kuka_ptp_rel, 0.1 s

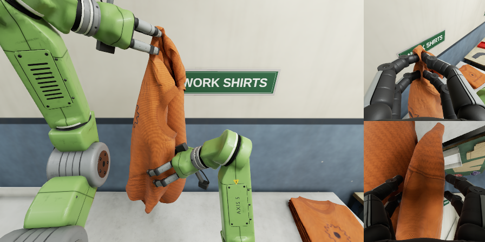R joints -13 16 49 92 164 138 20, 550 61 482, 43 69 -59, -85 53 0, 77, tips 19 -47 147, 18 47 147, -18 47 146, -18 -47 147. L joints 4 89 6 97 164 149 -153, 580 66 851, 75 -60 -26, -65 -74 -17, 0, tips 20 0 146, 18 -16 145, -18 -13 145, -18 2 147. Torso joints 779. Base. Head 0 26. Camera 127 1 857, 90 0 -44, 0 -100 0

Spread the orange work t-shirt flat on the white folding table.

R: PTP_REL {A1 0.22, A2 -0.13, A3 0.14, A4 0.10, A5 0.02, A6 0.26, A7 -0.19}
R: GRIP(73.3)
R: SET_thumb({thumb_x 0.0, thumb_y 3.3, thumb_z 0.0})
R: SET_index({index_x 0.0, index_y -3.4, index_z 0.0})
R: SET_middle({middle_x 0.0, middle_y -4.4, middle_z 0.0})
R: SET_ring({ring_x 0.0, ring_y 3.4, ring_z 0.0})
